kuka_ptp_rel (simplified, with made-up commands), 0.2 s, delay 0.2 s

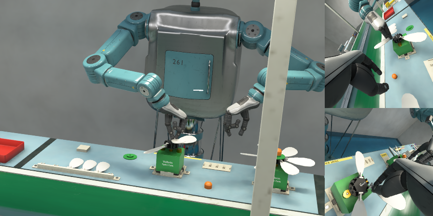R joints 66 21 -78 91 89 -66 -50, 396 12 155, 2 -1 -100, -36 93 -2, 0, tips 15 40 124, 16 55 126, 6 45 65. L joints 35 63 -38 119 80 -62 -21, 407 231 203, 1 0 -100, -47 88 0, 16, tips 15 -25 124, 16 -68 125, 7 -44 74. Torso joints 349. Base. Camera 2046 339 810, -93 -21 -31, -24 97 5

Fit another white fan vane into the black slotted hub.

R: PTP_REL {A1 0.45, A2 0.09, A3 -1.05, A4 1.96, A5 -2.98, A6 0.65, A7 2.15}
L: GRIP(15.0)
